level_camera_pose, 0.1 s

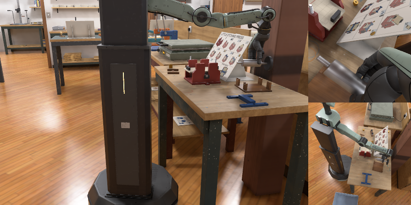R 574 284 1538, 4 91 -42, -10 42 90, 32, tips 20 32 148, 30 84 150, 8 83 150, -14 52 68. Base. Camera 1300, 0 32 95, 100 0 0
R644571634504591458490542590032t500500500i500500500m500500500r500500500 B500500500

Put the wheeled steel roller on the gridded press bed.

R644566635504591458490542590018t503532488i498482495m499481492r500499500
